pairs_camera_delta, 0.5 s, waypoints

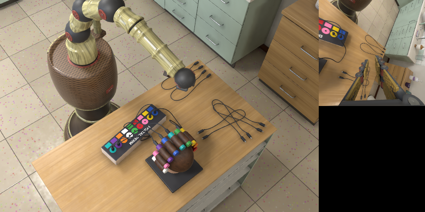R 117 -116 1601, 6 -3 100, 29 -96 -4, 21. Base. Camera 2437, 2 -56 -83

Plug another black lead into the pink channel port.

position x=+83 y=-103 z=+88 rotation rx=-14.9 ry=-5.2 rz=-23.8
